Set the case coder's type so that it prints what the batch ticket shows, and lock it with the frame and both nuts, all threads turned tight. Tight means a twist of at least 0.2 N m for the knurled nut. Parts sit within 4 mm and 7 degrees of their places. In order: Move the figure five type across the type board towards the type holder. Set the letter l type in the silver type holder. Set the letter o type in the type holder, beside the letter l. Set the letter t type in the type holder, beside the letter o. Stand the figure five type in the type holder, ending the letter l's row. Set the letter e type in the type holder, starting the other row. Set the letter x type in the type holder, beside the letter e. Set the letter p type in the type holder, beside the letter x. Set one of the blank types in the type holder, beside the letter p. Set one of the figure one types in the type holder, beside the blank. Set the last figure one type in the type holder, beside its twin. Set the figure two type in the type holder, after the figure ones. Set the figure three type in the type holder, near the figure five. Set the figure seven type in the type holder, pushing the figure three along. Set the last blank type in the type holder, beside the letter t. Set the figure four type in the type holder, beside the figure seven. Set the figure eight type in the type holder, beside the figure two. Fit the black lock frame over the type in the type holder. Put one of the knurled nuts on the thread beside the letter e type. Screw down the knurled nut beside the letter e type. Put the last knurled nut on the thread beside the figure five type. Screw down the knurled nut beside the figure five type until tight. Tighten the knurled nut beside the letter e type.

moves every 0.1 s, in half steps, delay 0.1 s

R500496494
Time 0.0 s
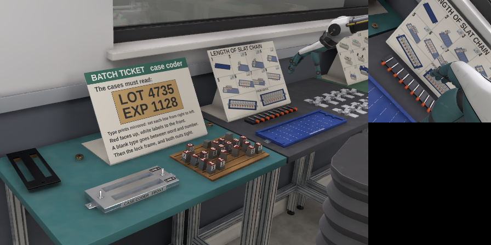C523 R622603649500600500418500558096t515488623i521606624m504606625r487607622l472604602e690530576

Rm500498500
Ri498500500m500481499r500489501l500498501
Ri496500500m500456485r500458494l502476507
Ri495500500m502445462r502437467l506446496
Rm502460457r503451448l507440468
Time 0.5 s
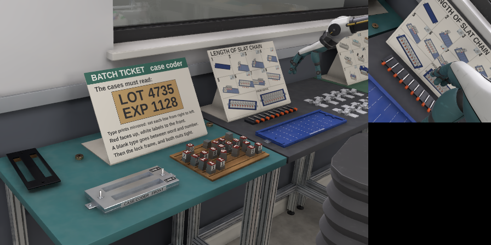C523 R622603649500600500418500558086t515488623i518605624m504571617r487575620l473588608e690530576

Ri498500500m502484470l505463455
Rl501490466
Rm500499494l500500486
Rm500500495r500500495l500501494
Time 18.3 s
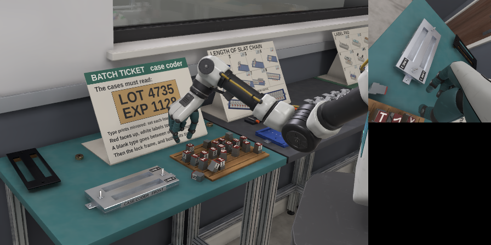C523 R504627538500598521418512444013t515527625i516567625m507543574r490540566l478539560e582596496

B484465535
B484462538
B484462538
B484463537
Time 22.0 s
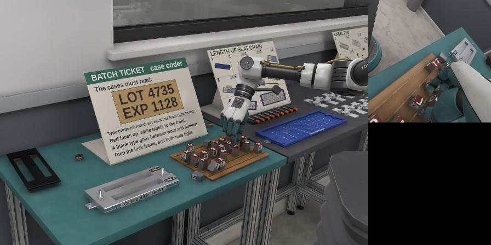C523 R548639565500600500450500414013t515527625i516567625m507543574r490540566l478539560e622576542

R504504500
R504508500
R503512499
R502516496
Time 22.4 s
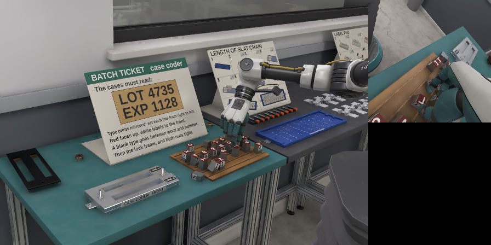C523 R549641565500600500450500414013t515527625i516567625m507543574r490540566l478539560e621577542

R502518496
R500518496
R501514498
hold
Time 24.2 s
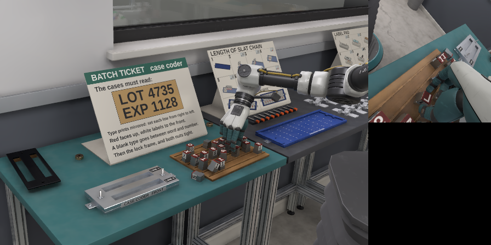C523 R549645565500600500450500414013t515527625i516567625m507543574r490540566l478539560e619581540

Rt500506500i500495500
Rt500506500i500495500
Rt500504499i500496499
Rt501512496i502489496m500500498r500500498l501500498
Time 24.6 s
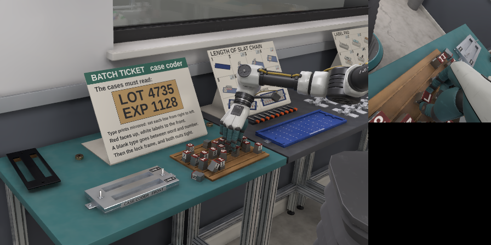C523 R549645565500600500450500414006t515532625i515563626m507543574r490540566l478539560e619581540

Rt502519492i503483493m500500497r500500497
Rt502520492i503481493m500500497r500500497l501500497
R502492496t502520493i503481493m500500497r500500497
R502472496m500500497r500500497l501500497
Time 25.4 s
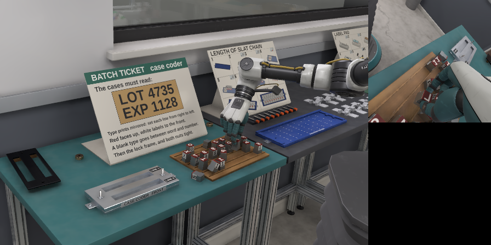C523 R547636564500600501445501417004t516534624i516562625m507544567r490540560l479539554e624572544

R436470456502548496500m500500497r500501498l500501498
R429490453501554498500
R426494454503556499500
R426496454503556499500m500501498r499501499l500501499
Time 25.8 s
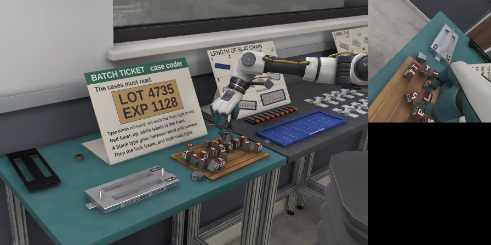C523 R535631556503600502421504438004t516534624i516562625m507544564r491541557l479540552e624575543

R426496454502558496500
R426496454502558496500
R426496454502558496500r500502499l500501499
R427496457503556497500
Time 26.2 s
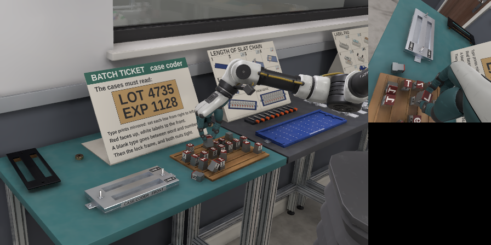C523 R521630548506600501404506472005t516534624i516562625m507545562r490541557l478541551e614593532

R426496454502556496500
R428498455502556496500
R428498455500558494500
R428498455500556494500
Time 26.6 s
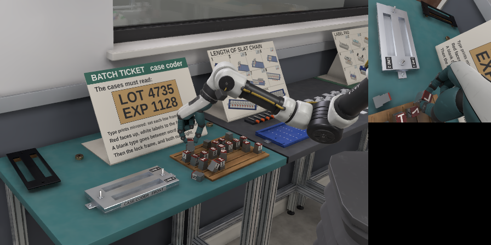C523 R507630540508600498401508510005t516534624i516562625m507545562r490543556l478542551e596606513

R428496455500556494500
R430498454500556496500
R430498454500556496500
R432502454500554496500
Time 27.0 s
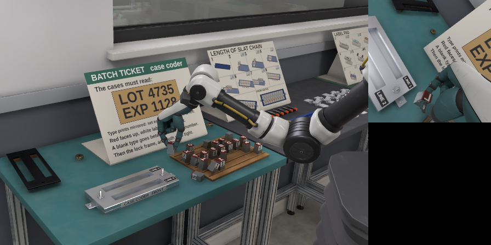C523 R492630532510599493412512546005t516534624i516562625m507545562r490543556l478542551e576607494

R435508458500552496500
R446524464500542496500
R460540472499532497500
R481548483501518498500
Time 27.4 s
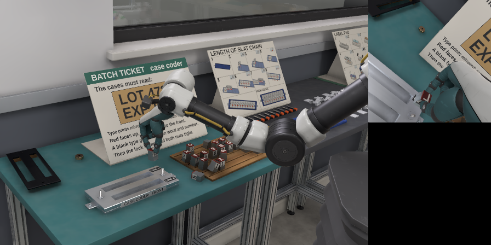C523 R480633524510599489431515571005t516534624i516562625m507545562r490543556l478542551e564601483

R495544491
R502526496
hold
hold
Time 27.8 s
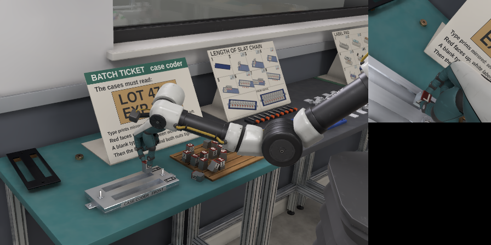C523 R478641523509599489435515575005t516534624i516562625m507545562r490543556l478542551e564601481

hold
R505498498500502500500
R508502497502504501500
R510504498
R508506497
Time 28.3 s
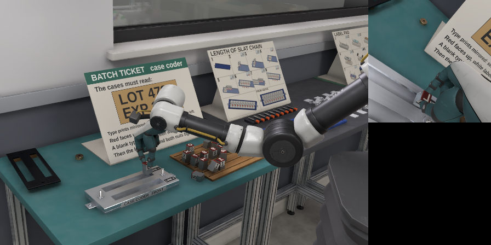C523 R479642523509599489436514576005t516534624i516562625m507545562r490543556l478542551e565602481

R503506499
R500504500503502503500
R501502498507502505500
R504502495511500509500
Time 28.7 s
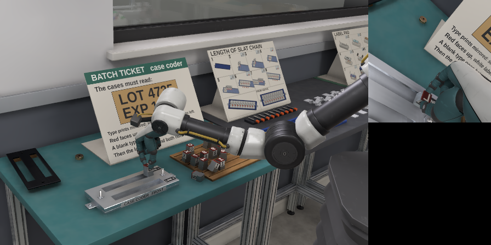C523 R479643523508599490437512577005t515534624i516562625m507545562r490543556l478542551e566603480

R509502493514500512500
R511504494512500512500
R509506495510500508500
R507504499
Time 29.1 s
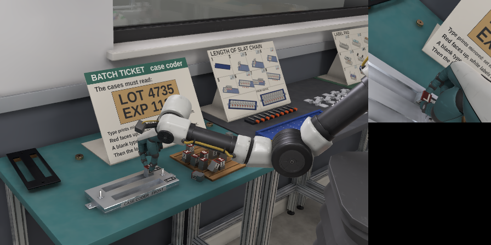C523 R480645523501600498436502577005t515534624i516562625m507545562r490543556l478542551e571608477

R504502500
R504502502
hold
hold
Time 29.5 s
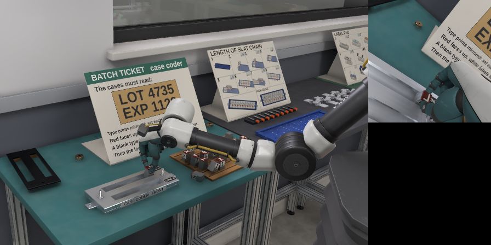C523 R481645523500600500436500577005t516534624i516562625m507545562r490543556l478542551e571608477

R501496498500500500500
hold
hold
hold
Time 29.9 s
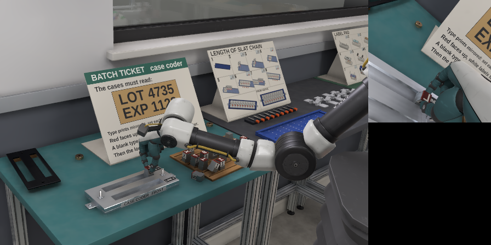C523 R480645523500600500436500577005t516534624i516562625m507545562r490543556l478542551e571608477

hold
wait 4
Rt501512496i502488496
Rt500502500i500498500
Rt500498500i500502500
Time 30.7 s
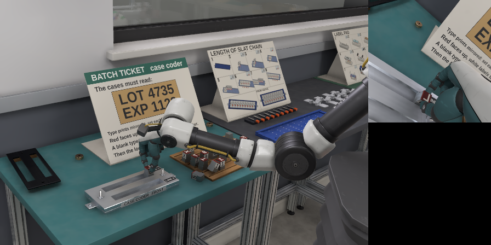C523 R481645523500600500436500577006t516533624i516562625m507545562r490543556l478542551e571608477

Rt500497500i500504500
Rt500497500i500504500
Rt500498500
Rt500497500i499500500m500500502r500499501l500499501
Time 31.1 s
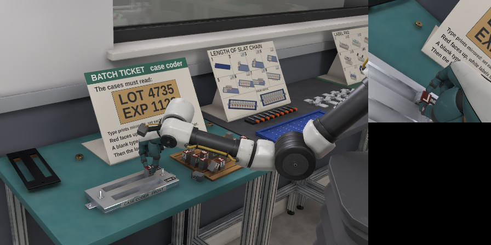C523 R481645523500600500436500577011t515529625i516567625m507545562r490543556l478542551e571608477

Rm500499506r500499502l501497503
R503488499m499500507r500498506l500499504
R507472503i500501500r500499504l500499503
R517460516m500500502l501499505
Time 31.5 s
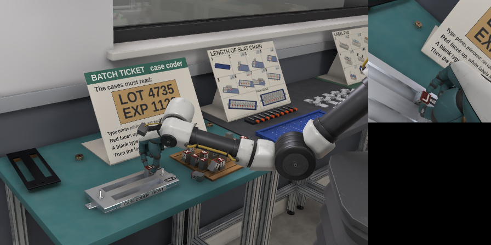C523 R481643523500600500436500577013t515527624i515567625m506544569r490541561l478540554e572608478

R533458540500498500500m500500502r500498503l501499504
R549466564m500500502r500498503l501500504
R561472582m500500502r500499503l500500502
R566480586500498500500i500499500m500500502
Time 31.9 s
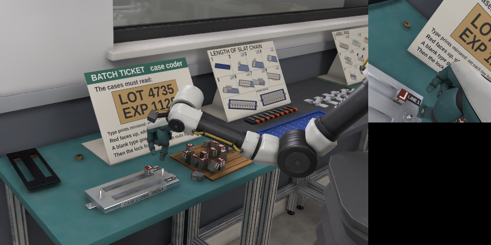C523 R489637534500600500436500576014t515527624i515568625m506544571r490539564l479539559e577610487

R568484587500496500500m500500502r500501501
R568486587m500500502r500501501
R566488586501498498500m500500502r500501501
R561492577501498498500
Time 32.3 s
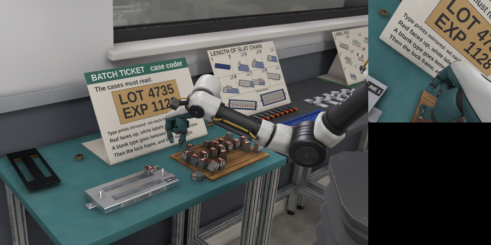C523 R502635552500600500434500575013t515527624i515567625m506544574r490540565l479539559e589609503

R554498568r500500501
R542508554500498500500
R528520536
R516524518
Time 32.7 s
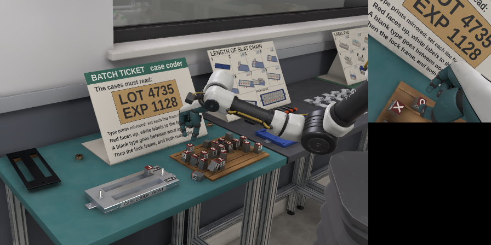C523 R511637563500600500433501574013t515527624i515567625m506544574r490540566l479539559e599607514

R507516505
hold
hold
hold
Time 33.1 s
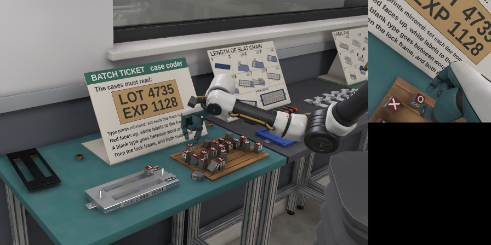C523 R511639564500600500433501574013t515527624i515567625m506544574r490540566l479539559e600607514

R500500496502498501500
R498504495
R498506495
R499506497
R499510497
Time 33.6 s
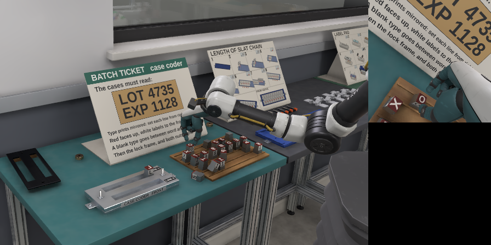C523 R511641564500600500432500574013t515527624i515567625m506544574r490540566l479539559e600607513

R501516498
R502518496
R501514498
R501508498
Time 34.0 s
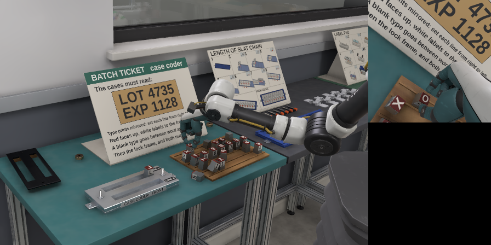C523 R511644564500600500432500574013t515527624i515567625m506544574r490540566l479539559e600608512

R501502498
hold
hold
hold
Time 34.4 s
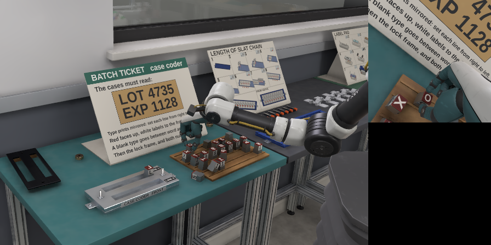C523 R511645564500600500432500574013t515527624i515567625m506544574r490540566l479539559e600608512

Rt500505500i500495500
hold
Rt499505500i500495500
Rt500502500i501495500
Rt500505499i500495499
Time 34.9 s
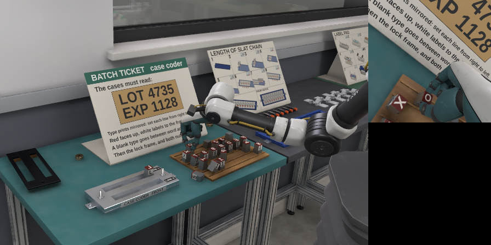C523 R511645564500600500432500574008t515531625i515562626m506544574r490540566l479539559e600608512

Rt502512496i502488496m500500497r500500497l500501498
Rt502520493i503482493l501500497
Rt502520493i503481493m500500497r500500497l501501497
R501482498t502521493i503480493m500500497r500500497l501501498
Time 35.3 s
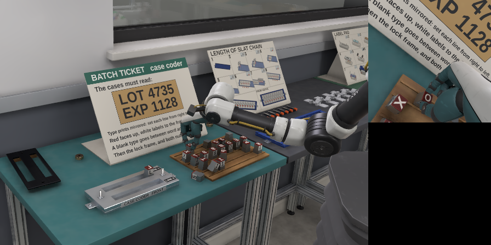C523 R511645564500600500432500574005t515532624i515561625m507544571r490540563l479539557e600608512

R501460498m500500497r500500497l501500498
R494436489m500500497r500500497l500500498
R480424470498500499500m500500497r500500497l500500498
R460432446496500498500
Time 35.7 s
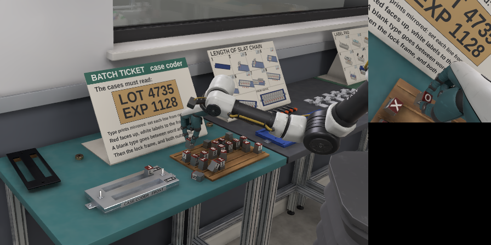C523 R509636562500600500432500574005t515533624i515561626m507544568r491540560l479540554e598607513

R439456423495500496500i504480492m500500497r500501497l500501498
R428478407494502493500
R422490400494502493500m500500497l500501498
R423494403494502493500m500501498r499501499
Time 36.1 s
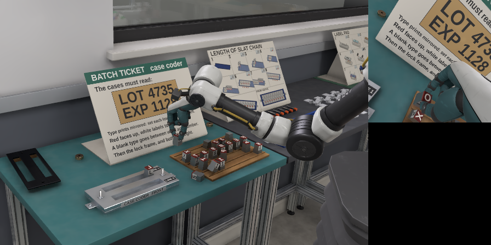C523 R496630546503600496433505574005t515533624i518561626m507544564r491541557l479541552e581607499

R425496404493500495500
R426496406493500495500
R428500407493500495500t503520493m500500499r500502499l500501500
R437512417495502496500
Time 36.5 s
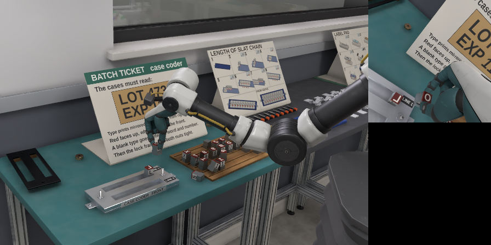C523 R481631527507599492434511574006t515533624i518561626m507545563r490542556l478542551e566602484

R451530436497500497500
R471542460
R489546480
R499534493t504521493
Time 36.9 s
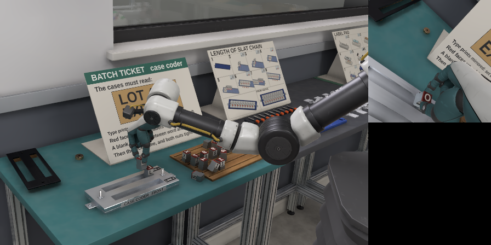C523 R474638518509599490434514574005t515533624i518560626m507545562r490543556l478542551e561599478

R503518499
hold
hold
hold
R503496499500506500500
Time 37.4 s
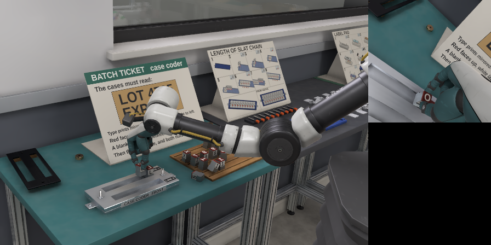C523 R474641518509599490434513574005t516533624i518561626m507545562r490543556l478542551e561599478

R506500502501516498500
R507502503501522498500
R508504501501516498500t504521493
R504506500
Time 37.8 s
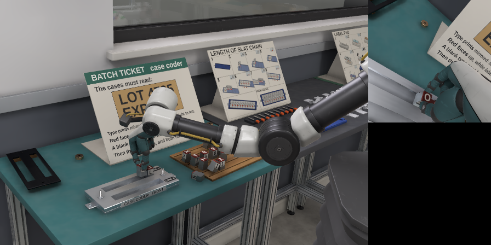C523 R475642519509599489443514581005t516533625i518561626m507545562r490543556l478542551e561599478

R503506499502502501500
R500502500505500504500
R503500497511500509500
R508502492516500513500
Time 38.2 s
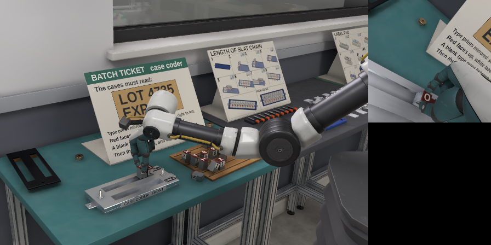C523 R475643520507599492443510581006t517532625i518560626m507545562r490543556l478542551e562600477

R510504491514500512500
R509506495510500508500
R509506499505500504500
R508506501t504521492
